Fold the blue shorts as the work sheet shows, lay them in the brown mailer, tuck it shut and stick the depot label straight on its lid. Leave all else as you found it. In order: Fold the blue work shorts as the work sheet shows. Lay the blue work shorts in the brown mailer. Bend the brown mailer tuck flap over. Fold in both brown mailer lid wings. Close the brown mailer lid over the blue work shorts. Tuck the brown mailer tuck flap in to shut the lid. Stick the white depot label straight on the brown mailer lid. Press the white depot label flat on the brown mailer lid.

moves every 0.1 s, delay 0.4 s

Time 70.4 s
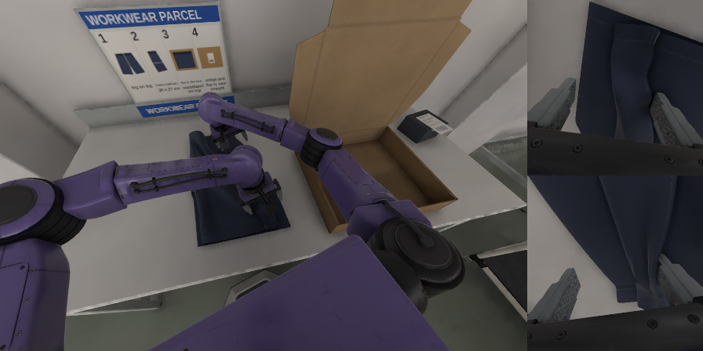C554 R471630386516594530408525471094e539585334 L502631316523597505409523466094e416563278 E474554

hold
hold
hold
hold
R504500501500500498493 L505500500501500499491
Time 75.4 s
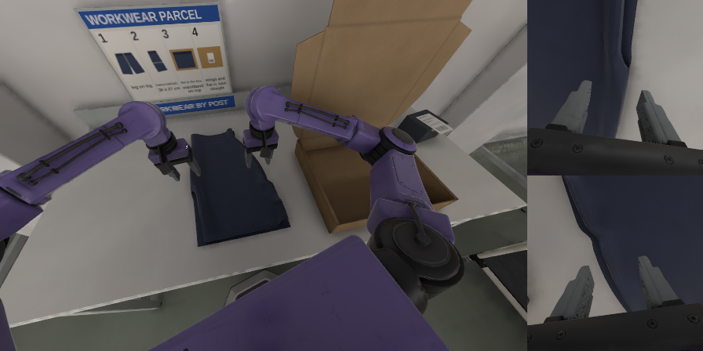C554 R494617347490599498405490471057e579583330 L438617335511599502403511480058e390563262 E474554

R503521504500500498500 L501521504500500502500
R503531504e500516497 L501531505
R502536503 L501536504
R501536501 L500536502e500520502
R500531500 L499531500e500517502
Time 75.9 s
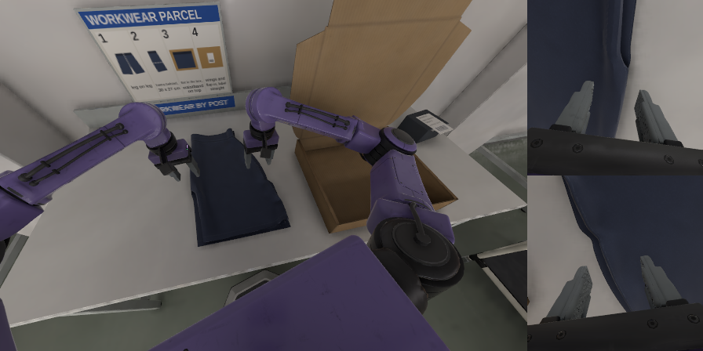C554 R494619348490600498405490471062e579583330 L438619336510600502403510480053e390564262 E474554

R500523500 L500523499e500516502
R500516500 L500516500e501509502
Le500504500
hold
hold
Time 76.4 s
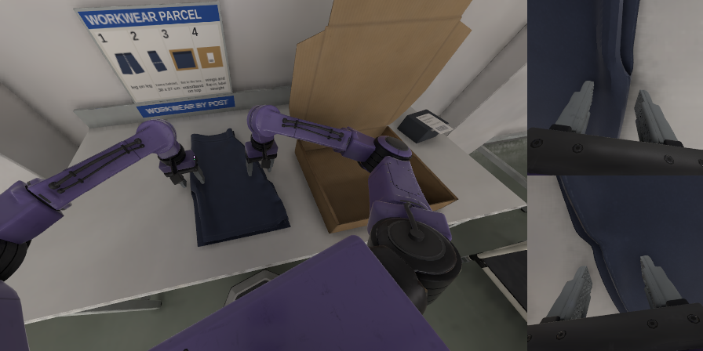C554 R495630348492600498405491471062e580589329 L438631336509600502402509480053e391569263 E474554

hold
hold
hold
R500502500 L500502499
R500504500 L500503499
R500505500 L500504499
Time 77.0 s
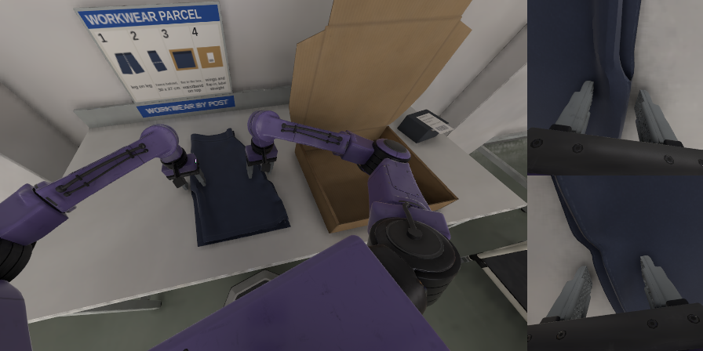C554 R495633348492600498405491471062e580591328 L438633336509600502402509480053e390571263 E474554

R500505500 L500504500
R500504500
R500504499
R499504499
L500502500
R500503499
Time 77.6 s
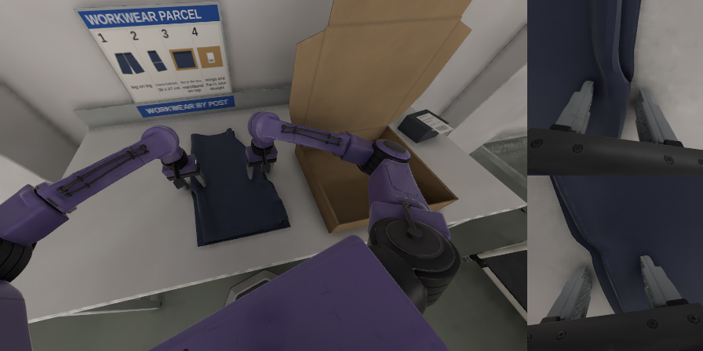C554 R495635348492600498405491471062e580591328 L438635336509600502402509480053e390571263 E474554

R499503499499500501495 L500502500499500500496
L501503500
R497502499499500501495 L502503501500500499492
R496502499499500502500 L503502501
R495502499500500502494 L504502501500500498487
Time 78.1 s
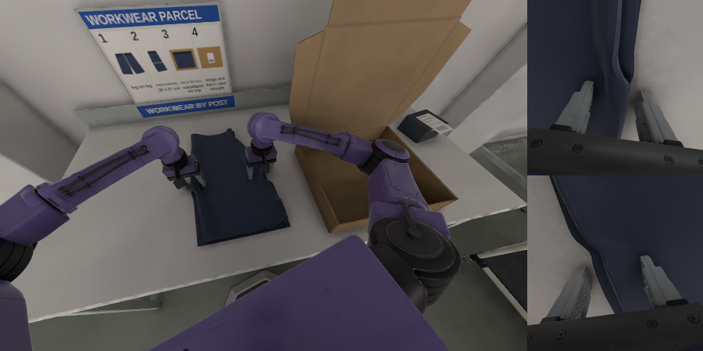C554 R495635349492600499405492471060e580591329 L438635337509600502402509480053e390571264 E474554

R495503499 L505502501500500498500
R495502499500500502492 L504502501500500498496
R494502498499500502500 L504502501
R494502498499500502496 L503503501500500498494
R494502499499500502500 L504503502
